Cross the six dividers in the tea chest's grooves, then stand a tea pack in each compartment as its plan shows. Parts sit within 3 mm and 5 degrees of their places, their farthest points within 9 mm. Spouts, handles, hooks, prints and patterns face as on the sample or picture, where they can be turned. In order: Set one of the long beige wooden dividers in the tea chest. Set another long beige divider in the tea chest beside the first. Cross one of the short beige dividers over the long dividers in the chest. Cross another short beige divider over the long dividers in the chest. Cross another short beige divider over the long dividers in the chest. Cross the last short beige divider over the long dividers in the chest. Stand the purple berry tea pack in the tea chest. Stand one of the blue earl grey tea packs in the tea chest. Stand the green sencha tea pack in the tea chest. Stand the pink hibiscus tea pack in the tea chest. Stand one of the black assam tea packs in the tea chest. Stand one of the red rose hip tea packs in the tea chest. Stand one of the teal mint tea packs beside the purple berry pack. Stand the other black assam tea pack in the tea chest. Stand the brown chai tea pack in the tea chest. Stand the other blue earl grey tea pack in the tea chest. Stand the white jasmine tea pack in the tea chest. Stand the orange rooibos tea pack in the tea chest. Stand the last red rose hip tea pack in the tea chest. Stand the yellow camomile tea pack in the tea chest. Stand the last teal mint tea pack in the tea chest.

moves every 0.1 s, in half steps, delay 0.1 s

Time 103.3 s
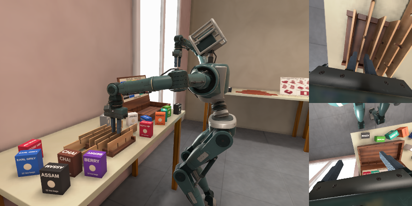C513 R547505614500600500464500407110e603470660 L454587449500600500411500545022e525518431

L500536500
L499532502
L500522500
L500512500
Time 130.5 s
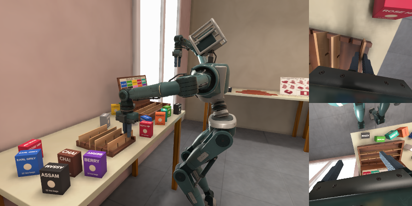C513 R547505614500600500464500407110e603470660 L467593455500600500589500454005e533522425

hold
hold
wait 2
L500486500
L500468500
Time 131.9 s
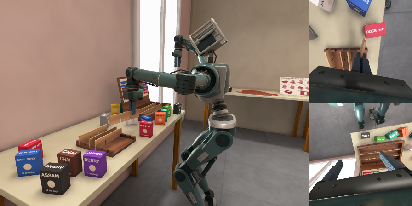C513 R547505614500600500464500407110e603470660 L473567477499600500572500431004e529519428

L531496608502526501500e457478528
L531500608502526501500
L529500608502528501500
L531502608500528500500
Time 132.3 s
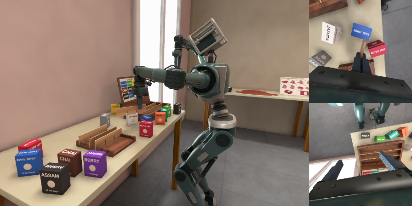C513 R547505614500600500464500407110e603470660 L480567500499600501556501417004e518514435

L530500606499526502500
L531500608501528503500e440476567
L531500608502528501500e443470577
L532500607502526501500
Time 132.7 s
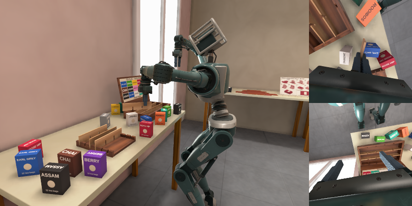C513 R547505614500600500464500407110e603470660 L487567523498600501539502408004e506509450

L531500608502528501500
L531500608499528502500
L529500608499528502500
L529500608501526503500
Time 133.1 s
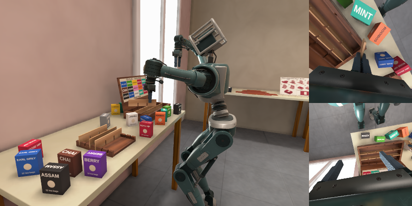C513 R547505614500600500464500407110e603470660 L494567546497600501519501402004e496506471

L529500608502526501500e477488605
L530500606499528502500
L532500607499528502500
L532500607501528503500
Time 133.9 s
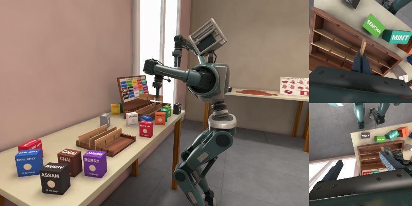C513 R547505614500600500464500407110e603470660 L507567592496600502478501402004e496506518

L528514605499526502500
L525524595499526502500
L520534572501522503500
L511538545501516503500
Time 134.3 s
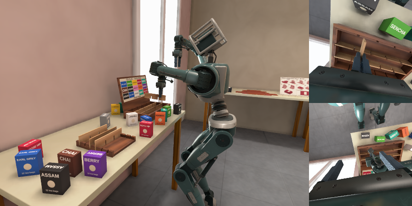C513 R547505614500600500464500407110e603470660 L513572612495600502460500408004e504509538

L501530520502508501500
L500520504
L498510499
hold
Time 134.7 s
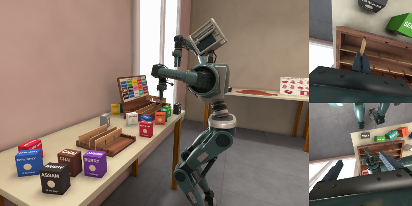C513 R547505614500600500464500407110e603470660 L514577615495600503457501410004e505512540

L498502499
hold
hold
hold
L499510497499500502500
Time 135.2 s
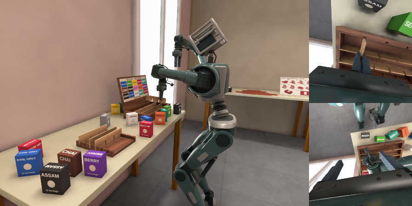C513 R547505614500600500464500407110e603470660 L514577615495600503457501410004e505513540

L497520497500500504500
L497526497502500505500
L501522498502500505500
L503516499
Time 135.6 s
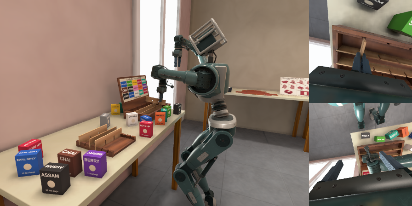C513 R547505614500600500464500407110e603470660 L513581614492600504457500410004e505514540

L505512498
L503510497497500497500
L501510498496500494500
L501512498497500492500
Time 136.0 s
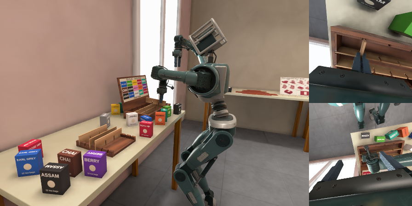C513 R547505614500600500464500407110e603470660 L514583614493600503457500410004e505515540

L501514498495500490500
L498518499495500490500
L497524501495500492500
L497530501496500494500
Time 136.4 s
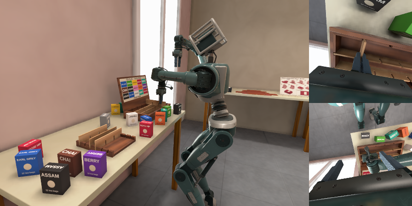C513 R547505614499600500464500407110e603470660 L514586614499600501457500410004e506518541

L498532499498500495500
L498532499
L498532499497500497500
L498528499
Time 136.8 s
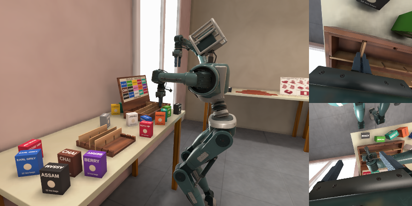C513 R547505614499600500464500407110e603470660 L513592614501600499457500410004e506522542

L498524499
hold
L498516499
hold
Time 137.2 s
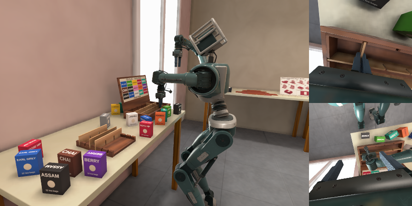C513 R547504614499600500464500407110e603470660 L513593614501600499456500410004e506523542

hold
L498516499499500497517
hold
hold
L502498501
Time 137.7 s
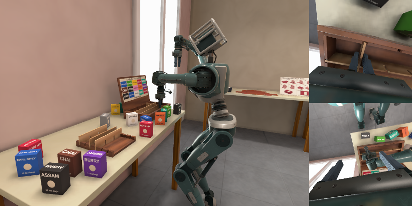C513 R546505614500600500464500407110e603470660 L513596614501600499456499410021e507524542

L502482501
L500454500
L495432485500494500500
L487426463500486500500
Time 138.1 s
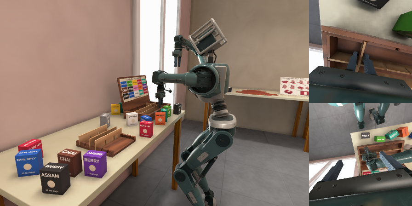C513 R547505614500600500464500407110e603470660 L513589614502600499457500410021e505519541

L473440436498480499500
L464466415498474499500
L459486401500472500500
L459496396500470500500
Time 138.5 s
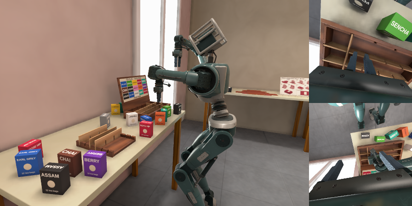C513 R547505614500600500464500407110e603470660 L507578599502600499472499404021e496513524

L459498396498470499500
L458500398498470499500e481484398
L457500395497470501500
L459500396497472501500
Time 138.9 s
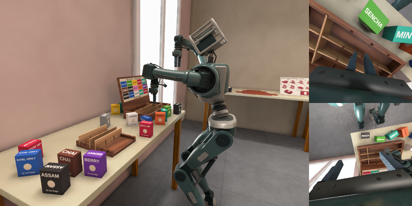C513 R547505614500600500464500407110e603470660 L498578577502600499494499400021e491510501

L458500398500472500500
L458500398500472500500
L458500398500470500500
L457500395498470499500
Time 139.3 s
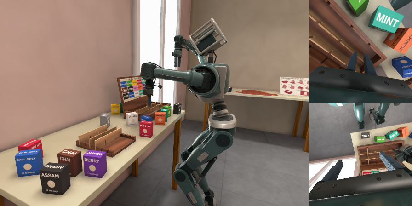C513 R547505614500600500464500407110e603470660 L489578555501600500516499401021e493511479

L458500398497470501500
L460500399499472502500e533502414
L457500395500472500500e539500416
L457500395500470500500
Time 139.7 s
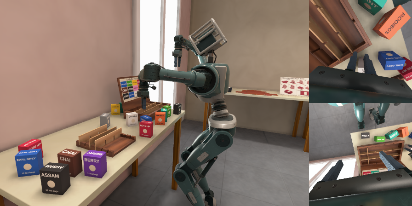C513 R547505614500600500464500407110e603470660 L480578533501600500537499407021e499511460

L459500396497470501500
L460500399497472501500
L457500395500470500500
L458500398500470500500
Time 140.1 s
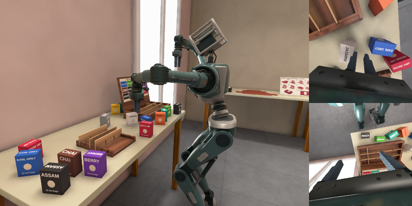C513 R547505614500600500464500407110e603470660 L470578511501600499556499417021e508514446

L457500395499470502500
L458500398499472502500e535506464
L459500396500472500500e530504471
L457502395500470500500e526502478
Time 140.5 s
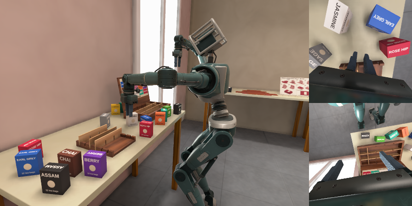C513 R547504614499600500464500407110e603470660 L461578488501600500573500432021e516516437

L458504398499470502500
L460506403499472502500
L467512419498478499500
L478522446498484499500
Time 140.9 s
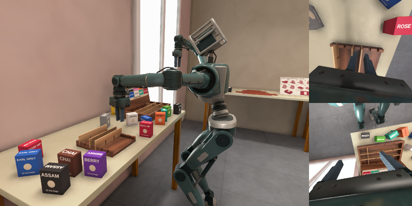C513 R547505614500600500464500407110e603470660 L452579467501600500586500449021e519517435

L487522473499490502500
L495514490
L499506497
hold
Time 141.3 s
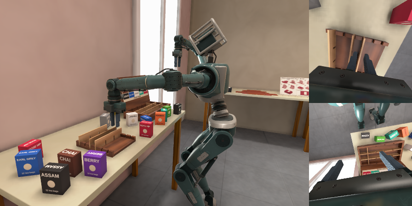C513 R547505614499600500464500407110e603470660 L450583462500600500589500454021e519518435

hold
hold
L502516501
L504532501501500498500
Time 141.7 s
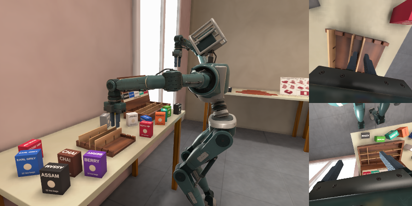C513 R547505614499600500464500407110e603470660 L450584462500600500589500454021e519518435

L502542501
L500540500
L500530500
L500520500
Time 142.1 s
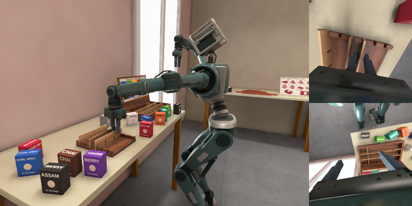C513 R547505614500600500464500407110e603470660 L450592462501600500589499454021e518520436

hold
hold
L500500500500500500479
hold
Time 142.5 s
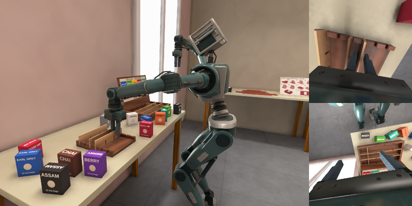C513 R547505614500600500464500407110e603470660 L451593462501600500589499454018e517520436

hold
hold
hold
hold
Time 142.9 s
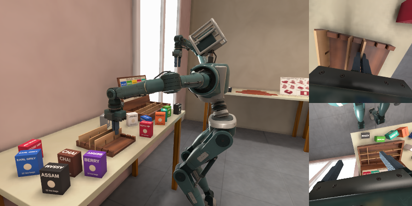C513 R547505614500600500464500407110e603470660 L451593462501600500589499454004e517520436

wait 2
L500486500
L499470502
L501448503500504500500
L503432508499512502500
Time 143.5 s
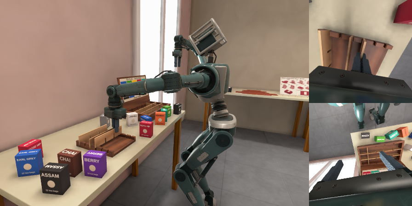C513 R547505614500600500464500407110e603470660 L451587462501600500588499453004e518519435

L510420523499520502500
L518416543500526500500
L526432566500528500500e496480505
L532452583500530500500e489476511
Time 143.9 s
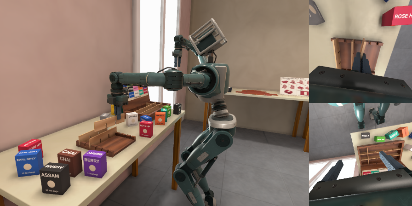C513 R547505614500600500464500407110e603470660 L454571471500600500579500439004e519516435

L537470593500530500500e483484515
L540484597500530500500e480488518
L539494599500530500500
L538498601502530501500
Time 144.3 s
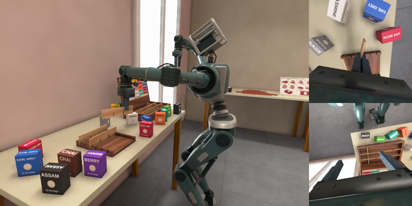C513 R547505614500600500464500407110e603470660 L462566491499600500563500422004e515512439

L540502601502530501500
L539500599500528500500
L537500598500528500500
L538500601500530500500e460482553
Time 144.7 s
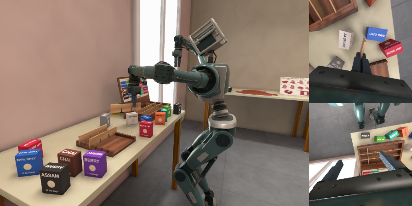C513 R547505614500600500464500407110e603470660 L471566513499600500545500410004e507510447

L539500599502530501500e463478557
L539500599502530501500
L538500601500530500500
L538500601499528502500
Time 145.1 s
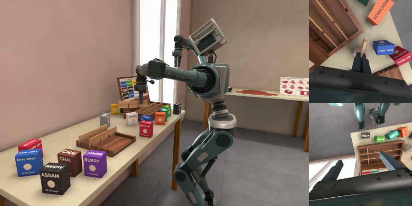C513 R547505614500600500464500407110e603470660 L479566534499600500523501403004e499507462

L539500599501528503500
L538502596502530501500
L537500598500530500500e478490590
L538500601499530502500e483488599
